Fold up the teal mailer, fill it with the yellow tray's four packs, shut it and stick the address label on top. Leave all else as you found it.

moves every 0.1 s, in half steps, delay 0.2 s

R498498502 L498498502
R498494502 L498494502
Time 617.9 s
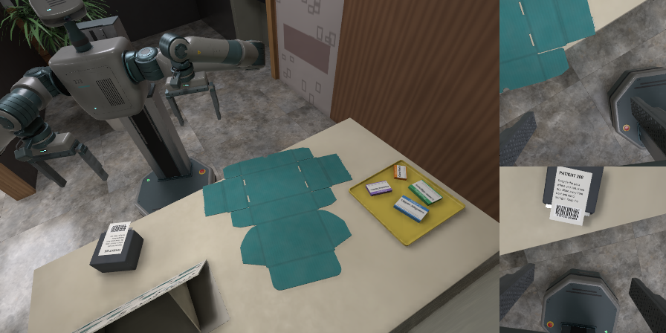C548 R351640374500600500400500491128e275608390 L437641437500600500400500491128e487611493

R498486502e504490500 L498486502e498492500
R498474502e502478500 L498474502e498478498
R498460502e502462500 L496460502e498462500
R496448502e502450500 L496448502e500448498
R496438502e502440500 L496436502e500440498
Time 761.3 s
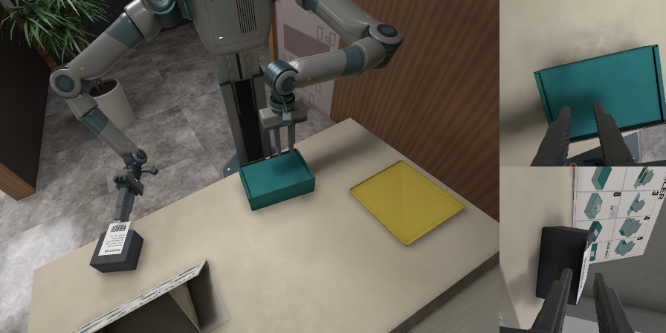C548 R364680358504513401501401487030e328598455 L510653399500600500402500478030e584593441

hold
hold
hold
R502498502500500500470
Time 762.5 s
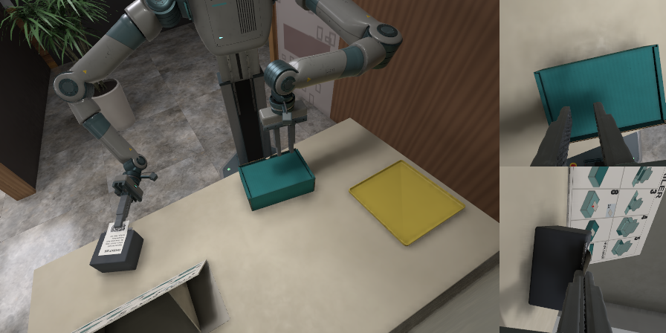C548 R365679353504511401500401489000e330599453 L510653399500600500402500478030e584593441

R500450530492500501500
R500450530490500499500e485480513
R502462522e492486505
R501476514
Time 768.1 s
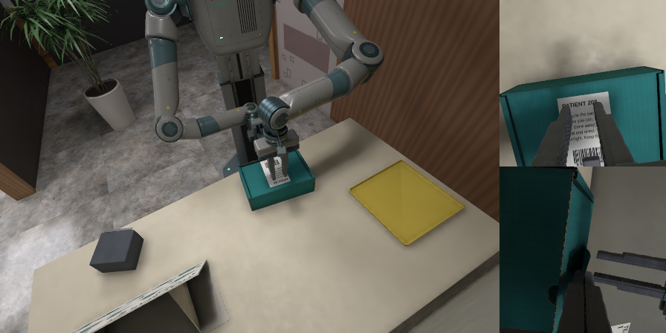C548 R498675408528518406505402483000e403647441 L504675390500600501404500472030e572605440

hold
hold
R498496504500500500514
R498494506500500500509 L500506502
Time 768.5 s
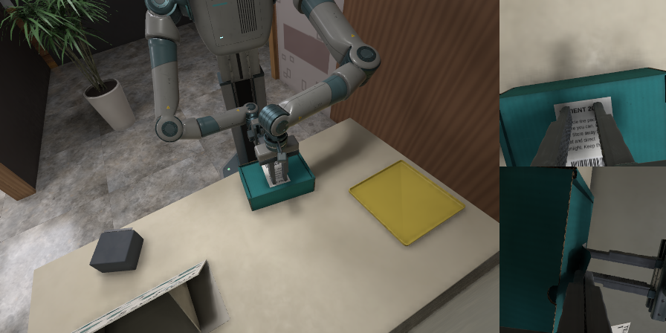C548 R498675408528517406505402483000e402647441 L504678390500600500404500472030e572606441

R493492521
R489490537
R482488551 L500498502
R470488554e469522538 L498492506
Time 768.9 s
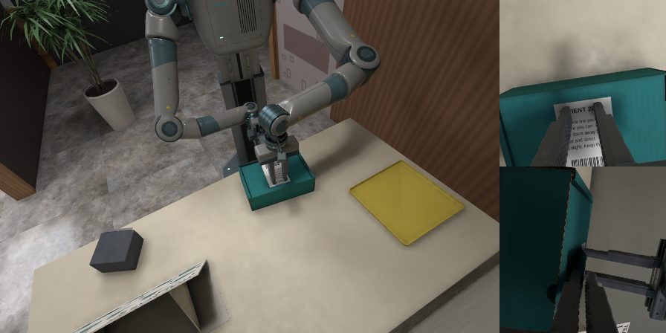C548 R498674409528518406505402483008e402648442 L504678390500600500404500472030e572607441

R439488540496500498500 L492488527
R405488523494500498500 L485488549e513500507
R380486510492500499500 L484494557e515504509
R370486503492500499500 L485502549
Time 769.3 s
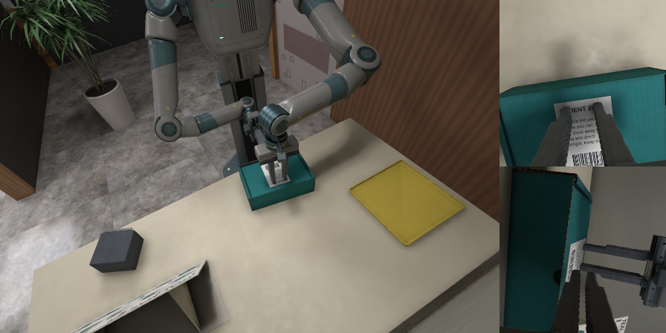C548 R493673416528518406505402483008e398650447 L504678391500600500404500472030e572606441

R368488501492500497500e376454507 L492512529
R376488499492500497500e384450510 L495516514
R412490498 L498514506
R452494499
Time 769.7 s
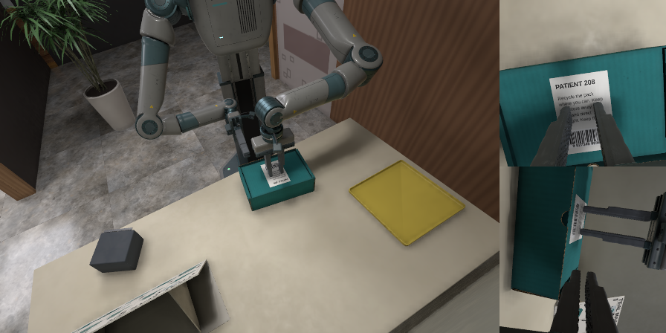C548 R470671418528513405504401488008e373643449 L501678399500600500404500472030e574608443

hold
hold
hold
L500506504
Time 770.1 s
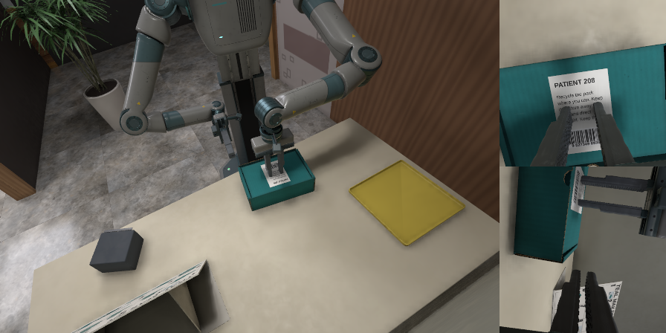C548 R461670417529511405503401489008e367640450 L501679399500600499404500471030e574608443

L500498506
L499490510
L492488529
L487486547
L486494553
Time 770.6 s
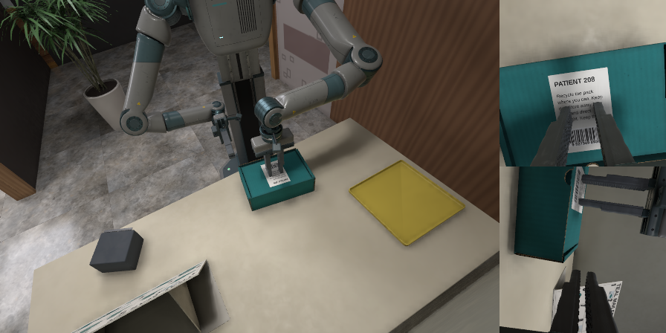C548 R461670417528511405503401489008e367640450 L501679400500600500404500472030e574608443

L487502547
L492512529
L497520514
L500516506
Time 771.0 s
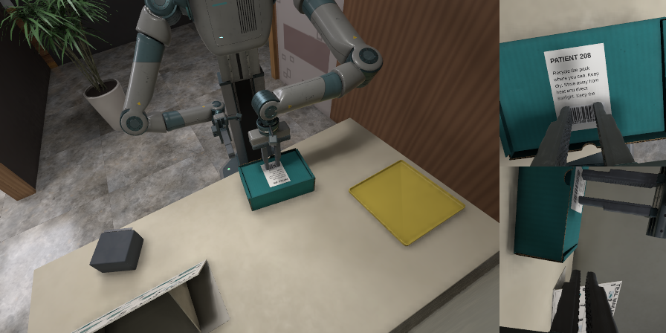C548 R461670417528511405503401490008e367640450 L498678408500600500404500472030e575610444

hold
hold
hold
hold
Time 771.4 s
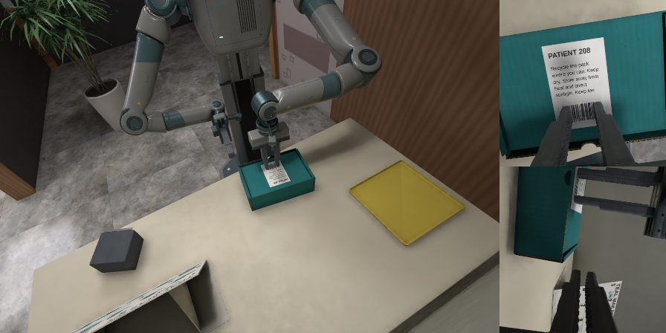C548 R462670417528511405503401490008e367640450 L498679408500600499404500472030e575611445

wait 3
R502498502
R502500502
hold
R502500502
hold
hold
R470486504500500502540 L500482504500500500540
R438474508502500502540 L504454504500500500540
R411464510504500502540e414444508 L518424505500500500540
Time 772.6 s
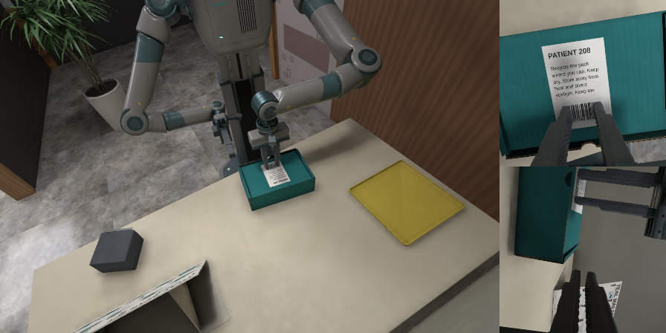C548 R462670417528511405503401490008e368641450 L498679408500600500404500472030e575611445

R409462512504500502529e412438508 L536406505500500500524
R434470509 L561404508e558442504
R466484506502500500500 L581402508
L593404509
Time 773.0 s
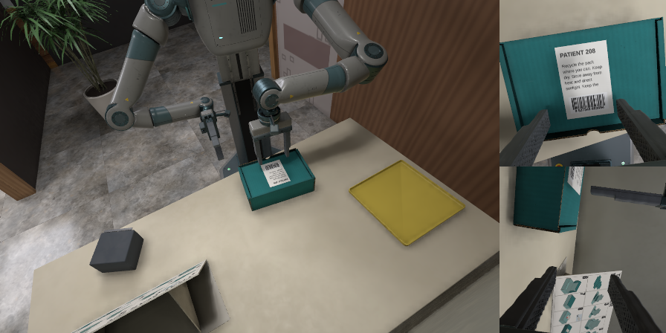C548 R448665419528514405504401487070e356633451 L502668409500600499404500472090e578606444

L597404511
L595402509
L589408510
L563434508
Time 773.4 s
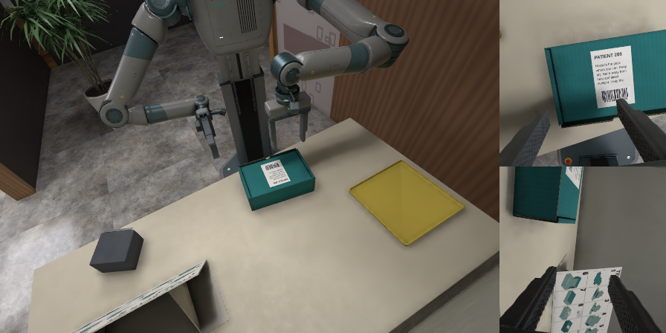C548 R446664419529514405504401486070e352630452 L518650410500600499404499472090e594594448

L534464506
hold
hold
hold
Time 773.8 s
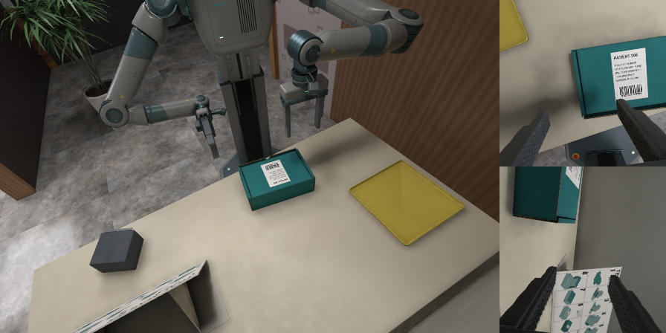C548 R446664419528514405504401486070e352630452 L526641411500600499404500472090e600589451

hold
hold
hold
hold
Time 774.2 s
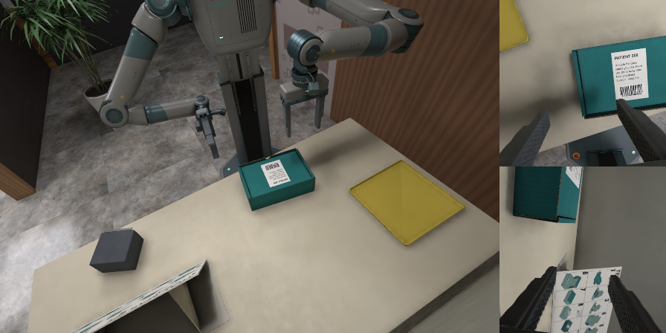C548 R446664419528514405504401486070e352630452 L526641411500600500404500472090e600589451

hold
hold
hold
hold
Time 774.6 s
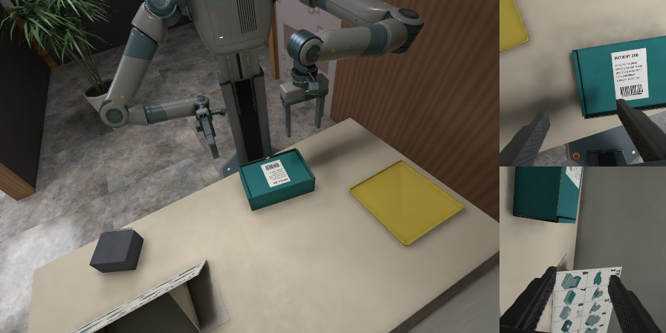C548 R446664419528514405504401486070e352630452 L526641411500600500404500472090e600589451

hold
hold
hold
hold
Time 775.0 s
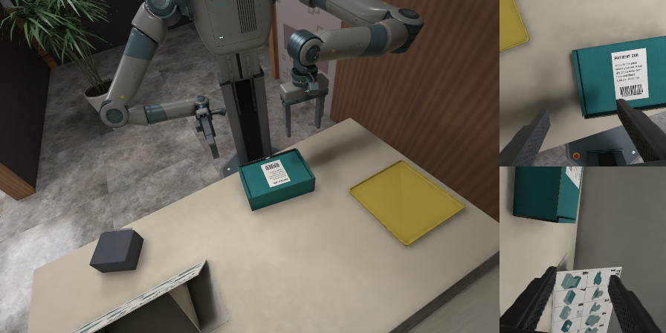C548 R446664419528514405504401486070e352630452 L526641411500600500404500472090e600589451

done
